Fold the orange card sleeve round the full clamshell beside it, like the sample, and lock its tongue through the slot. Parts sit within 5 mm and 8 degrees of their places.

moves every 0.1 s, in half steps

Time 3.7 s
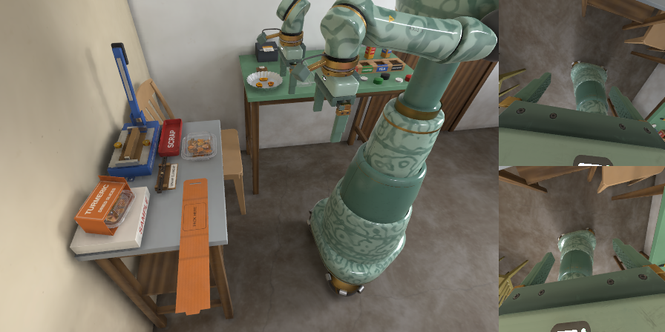C545 R530608452500600500487500599110e553512508 L544594376500600500486500599110e615545378

hold
Le499500490
Le499502472
Le498502464
hold
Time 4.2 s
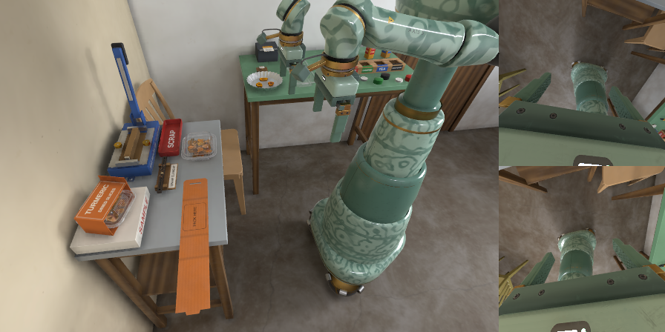C545 R530608452500600500487500599110e553512508 L544594376500600500486501599110e615546373

hold
hold
hold
B501500501
B503501502
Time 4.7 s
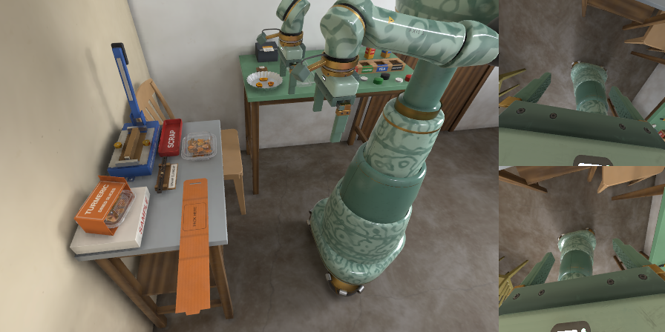C545 R530608452500600500486500599110e553512508 L543594376500600500485500599110e615546372

B507503504
L500500500 B510504506
B514505507
B517506509
B519507511
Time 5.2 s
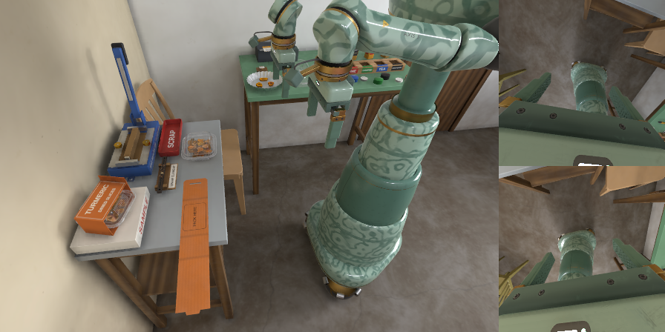C545 R523608446500600500484500599110e546512503 L539594370500600500483500599110e611546369

B521508513
B524509514
B526510515
B528511516
B529511516
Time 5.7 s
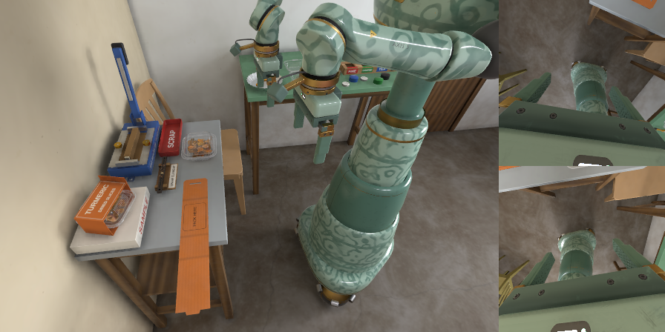C545 R510608433500600500479500598110e531512492 L530594359500600500478500597110e602546362

B530511517
B531511518
B531512518
B531512518
B530512518
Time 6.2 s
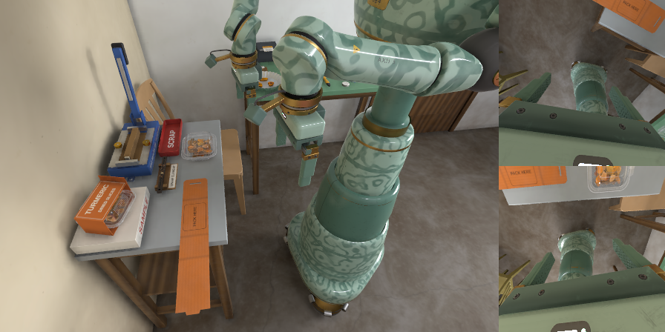C545 R495608417500600500472500596110e512512477 L520594344500600500471500596110e592546351

R502498501 B530511517
B529511516
B527510515
B525510515
B523509514
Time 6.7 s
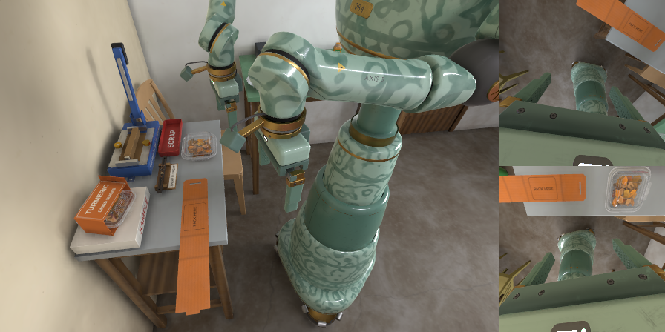C545 R483608402500600500467500594110e496512462 L511594330501600500466500594110e583546342

B522508512
B519506510
B516506509
B513505508
B509504506
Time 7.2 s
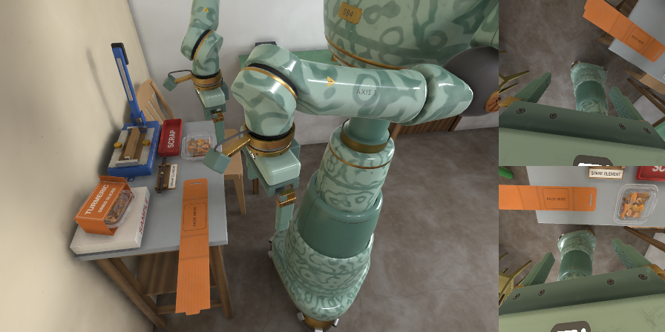C545 R475608392500600500463500593110e486512452 L507594321501600500463500593110e578546335

B506502504
hold
hold
hold
hold
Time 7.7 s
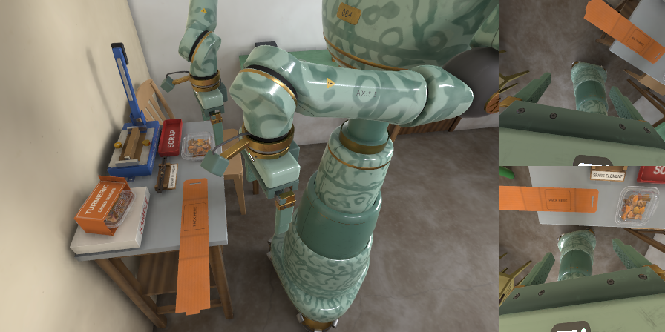C545 R475608391500600500463500593110e484512450 L507594320500600500462500593110e577546334

hold
hold
hold
hold
R494488517500502500500 L492492499499504508482
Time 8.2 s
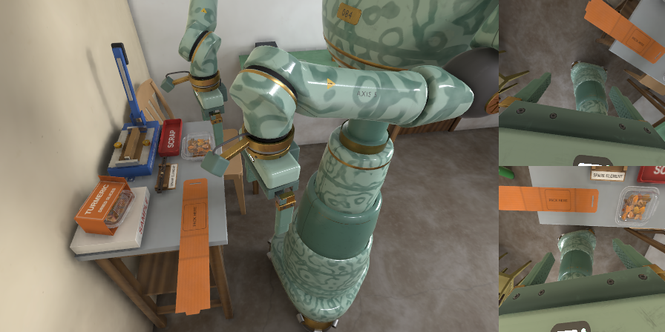C545 R475607391500600500463500593110e484512450 L506594320500600500462500593110e577546334

R487474536500506500500 L483484494498510516460
R475458561500510500500 L471474491496518526460
R465444581500512500500 L459464489495524537460
R457432597500516500500 L450456485496528545460
R457428603500518500500 L448452485494530549460
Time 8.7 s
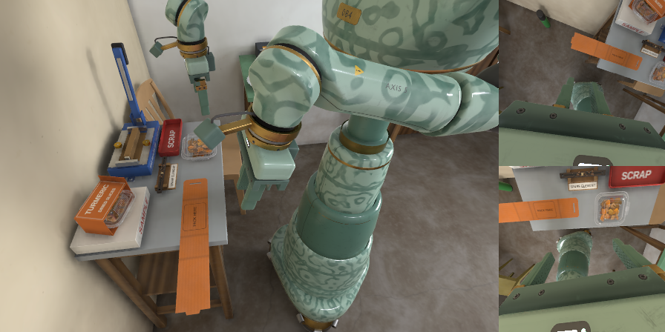C545 R466594411500600499474500596110e481502468 L496585317470595499482495598016e583546325

R458426606501518498500 L446448484494532551500
R456426605501516498500 L446446486495532552500
R456430599500516500500 L451450488497530548500
R462438590502514501500 L457456490494526543500
R472452568502510501500 L467466492496520533500
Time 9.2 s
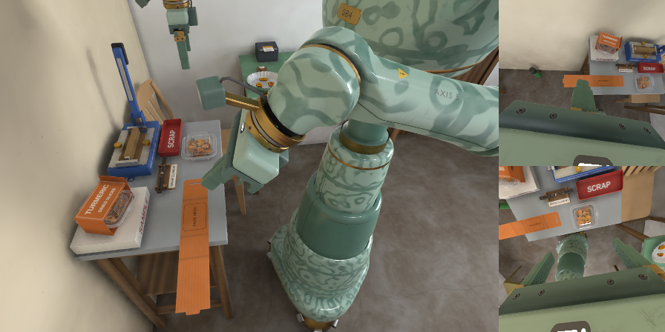C545 R455576436499600500487500599110e486487491 L483573314435575507510499599000e590544313

R481470544501508498500 L479476494498512523500
R490486520 L491488496
L499496497500502504500
R500498500
hold
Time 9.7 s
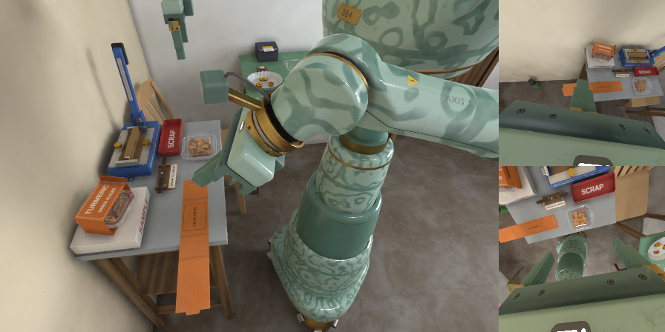C545 R453573440500600500490500599110e488485495 L481571314430570510514500599000e592543310

hold
hold
R500502500 L500502500
R500508500e502512501 L500508500e499506497
R502516501e503522503 L500516500e499514491
R502524501e501528503 L500524500e499522487
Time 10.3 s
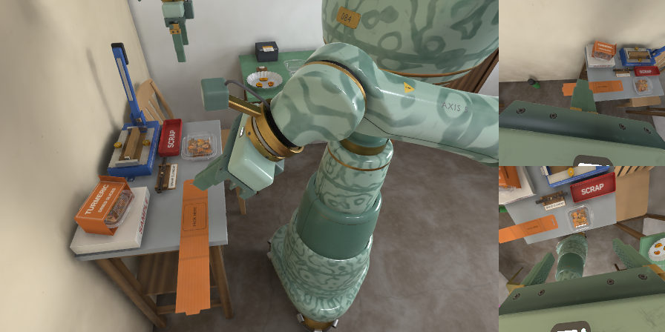C545 R453576440500600500490500599110e488487495 L481573314430570510514500599000e592544309

R502532501e502534501 L500530500e499528487
R500538500e500542500 L502538501e501534487
R500546500e500548500 L502546501e500538489
R500552500e501550498 L500554500e502540490
R500550500e501548498 L500552500e501540492
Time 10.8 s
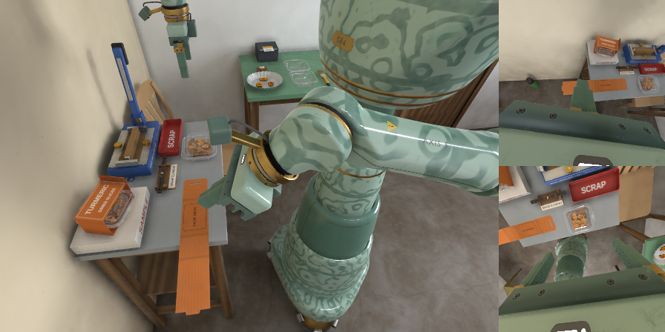C545 R453588440500600500490500599110e488498495 L481585314430570510514500599000e592553306

R500544500e500546500 L502546501e501540492
R502540501e499542502 L500538500e498540493
R502544501e500544500 L500542500e498540493
R500544500e500544500 L500542500e500540494
R500542500e500544500 L501542498e500540494
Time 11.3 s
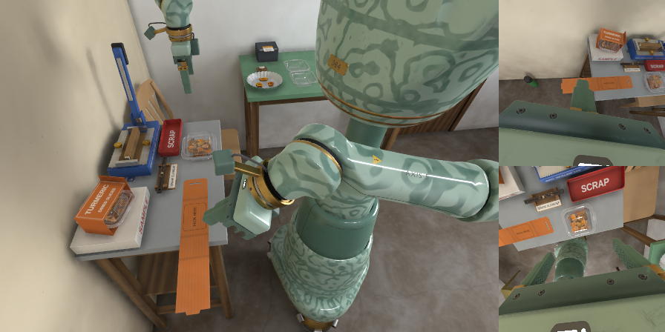C545 R453599440500600500490500599110e488510495 L481597314430570510514500599000e592564304

R502540501e499542502 L501540498e500540496
R502538501e499542502 L502540501e500540496
R500542500e500544500 L502542501e500540494
R500542500e498544499 L502542501e498540493
R500544500e498546499 L500544500e498542495
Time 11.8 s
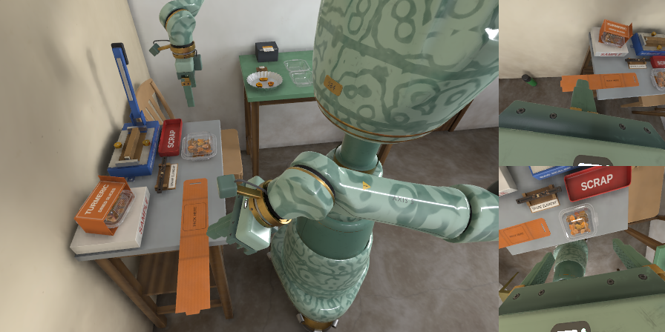C545 R453611440500600500490500599110e488521495 L482608314430570510514500599000e592574303

R500542500e499544502 L500542500e498542495
R502544501e499546502 L500544500e498542495
R500540500e499544502 L502542501e500542496
R502542501e497544501 L502544501e500542496
R500540500e497542501 L502540501e498540493
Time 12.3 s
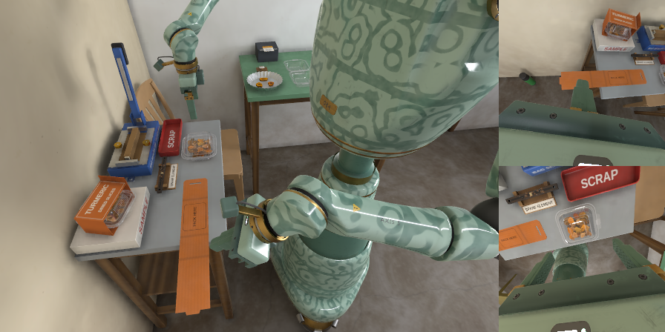C545 R454622440500600500490500599110e488533495 L482620314430571510514500599000e592585302

R500542500e497544501 L500540500e498540493
R500542500e497546501 L500542500e498542495
R502542501e497544501 L500542500e498542495
R501542498e497544501 L500542500e498542495
R501542498e497546501 L500542500e498542493
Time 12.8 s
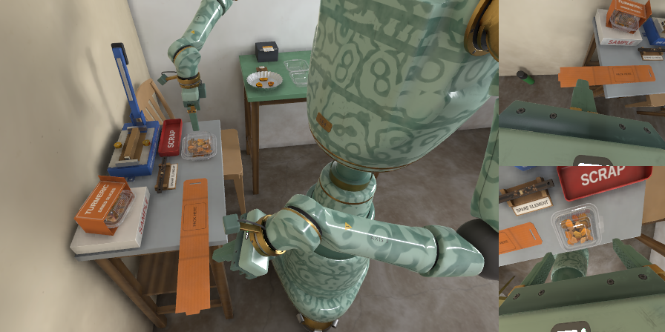C545 R453633440500600500490500599110e487545496 L481631314430571510514500599000e591596300

R500542500e497546501 L502542501e498542493
R502544501e497546501 L502544501e498542493
R502542501e497544501 L501542498e498540493
R502540501e497544501 L501540498e497540492
R500536500e497542503 L500536500e497540490
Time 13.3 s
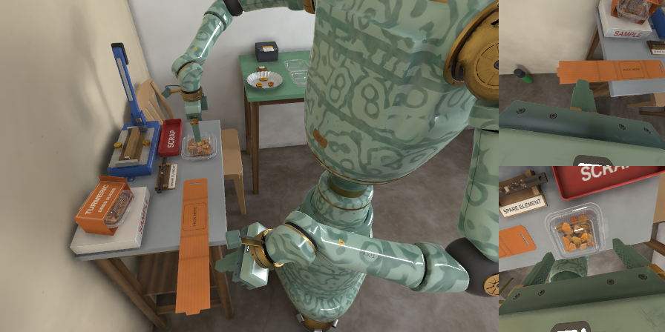C545 R454645440500600500490500599110e487556497 L482642313430571510514500599000e591607298

R500530500e498540506 L500528500e495540490
R498518499e499528504 L500518500e497526490
R500510500e499516502 L502510501e498512493
Le500500496
L502502501
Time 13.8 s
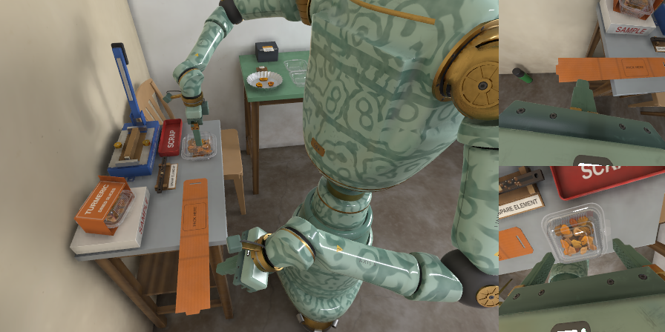C545 R453648440500600500490500599110e486563497 L482645314430570510514500599000e591613296

hold
hold
hold
R499512491
R496524481502498501500
R497528486
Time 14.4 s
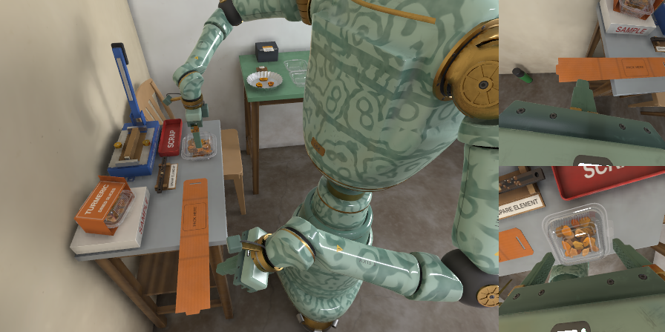C545 R453651438500600500490500599110e485564495 L482646314430570510514500599000e591613296

R500526496
R502516501
R502508501
hold
R500500500
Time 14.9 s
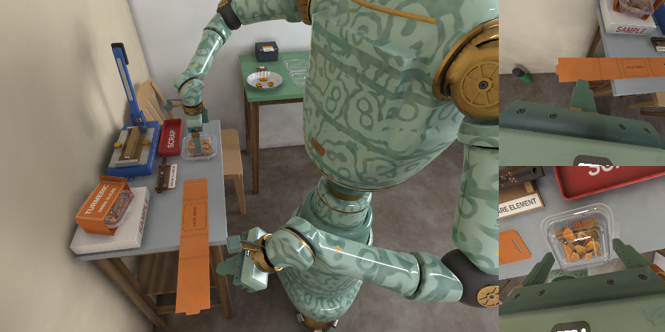C545 R453654438500600501489499599110e485566494 L481646314430570510514500599000e591613296

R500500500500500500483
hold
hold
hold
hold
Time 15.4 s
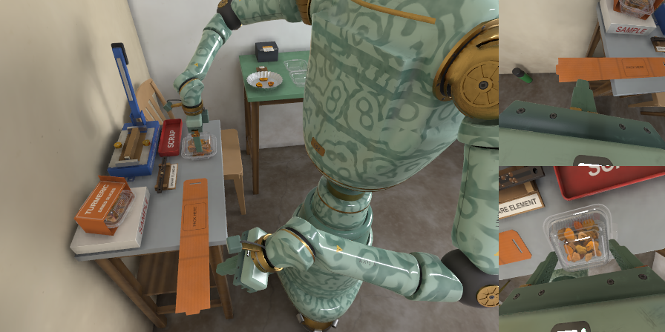C545 R453654438500600501489499599096e485566494 L482646314430570510514500599000e591613296

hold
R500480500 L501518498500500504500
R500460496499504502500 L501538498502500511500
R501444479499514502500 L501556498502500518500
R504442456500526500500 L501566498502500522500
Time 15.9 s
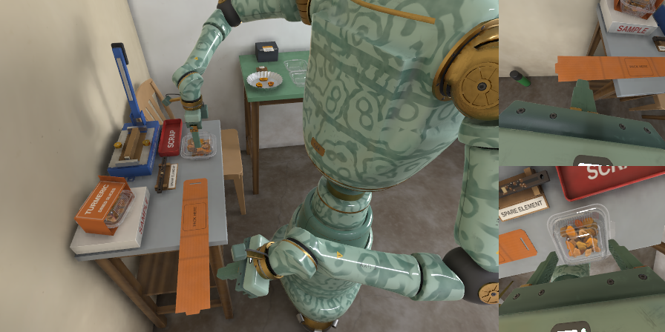C545 R453648436499600500493500600095e485564495 L481653313425565511514500599000e594614298

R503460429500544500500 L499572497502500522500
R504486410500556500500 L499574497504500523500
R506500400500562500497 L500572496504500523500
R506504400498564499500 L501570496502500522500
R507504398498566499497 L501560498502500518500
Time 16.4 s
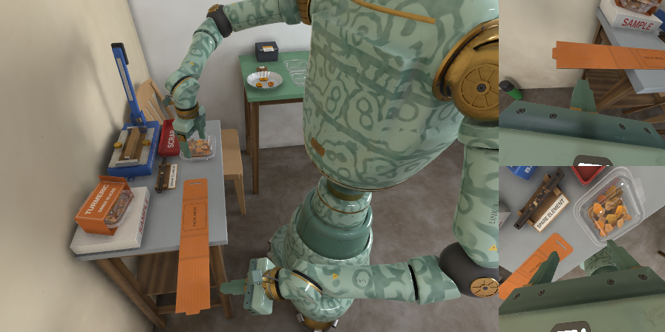C545 R454643413500600500541500591090e476569480 L481672312413548512514500599000e594615300

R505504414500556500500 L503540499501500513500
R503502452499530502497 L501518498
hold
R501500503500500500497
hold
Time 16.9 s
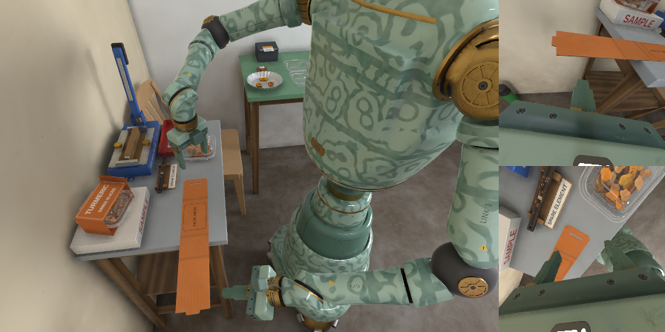C545 R455643402500600501563500578081e474572470 L481677312411543512514500599000e591615300

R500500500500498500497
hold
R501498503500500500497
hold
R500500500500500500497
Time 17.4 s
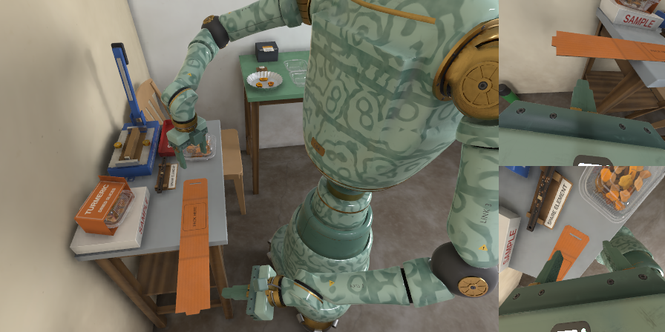C545 R455643402500600501563500578075e474572470 L481677312411543512514500599000e591615300

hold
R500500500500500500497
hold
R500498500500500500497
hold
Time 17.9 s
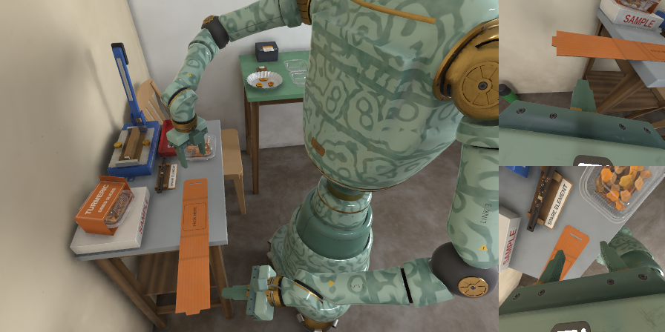C545 R455643402500600501563500578066e474572470 L481677312411543512514500599000e591615300

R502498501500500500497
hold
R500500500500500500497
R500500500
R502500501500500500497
